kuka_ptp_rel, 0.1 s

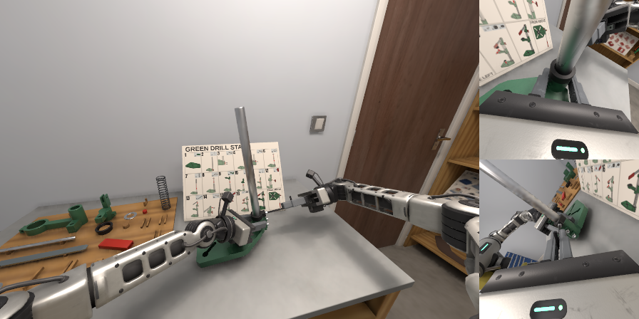R joints 54 76 -71 67 -9 82 -67, 448 -379 118, 27 95 -17, 71 -31 -63, 4. L joints 71 -6 -93 64 -76 13 -28, 471 -285 72, 18 -92 -34, -97 -22 8, 37. Torso joints 354. Base. Head -27 21. Camera 124 -42 448, 83 -42 -35, -45 -89 0

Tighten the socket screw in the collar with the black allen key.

R: PTP_REL {A1 0.01, A2 -0.05, A3 -0.02, A4 -0.01, A5 0.00, A6 0.00, A7 0.40}
R: GRIP(0.4)
L: PTP_REL {A1 -0.06, A2 0.00, A3 0.07, A4 -0.03, A5 0.02, A6 0.06, A7 -0.09}
L: GRIP(0.2)
